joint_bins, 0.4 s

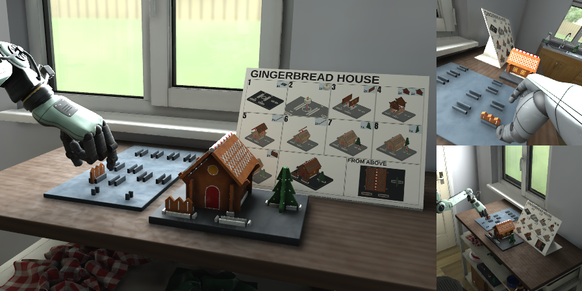R joints -18 6 88 -41 -90 113, 575 7 70, 33 -1 -94, 0 -100 1, 40, tips 20 15 149, 19 97 150, 8 52 89, -13 48 80. Torso joints 837. Base. Camera -195 -501 351, 93 27 -26, 28 -96 2

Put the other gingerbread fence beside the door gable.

117 132 117 120 124 170 88 128 128 128 128 128 128 128 128 128 128 128 128 128 128 128 128
